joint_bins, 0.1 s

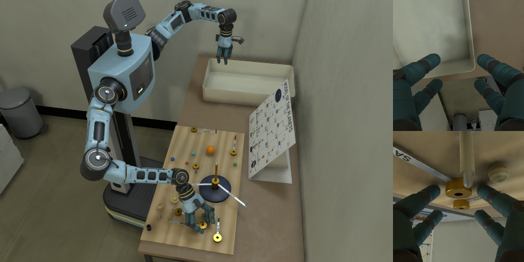R joints 61 70 -87 101 29 -54 -6, 555 -421 33, 59 -31 -74, 46 89 0, 43, tips 19 -29 131, 19 30 131, -19 29 131, -19 -30 131. L joints 144 82 -126 115 104 -103 122, 387 370 272, 0 0 -100, 0 -100 0, 43, tips 19 30 131, 19 -29 131, -19 -29 131, -19 29 131. Torso joints 670. Base. Camera 738 -1008 1175, -24 66 -71, 94 34 0

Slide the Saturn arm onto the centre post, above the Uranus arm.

128 128 128 128 128 128 128 45 128 128 128 128 127 128 128 128 128 128 128 128 128 128 128 128 128 128 128 98 128 128 128 128 128 128 128 128 128 128 128 128 128 128 128 128
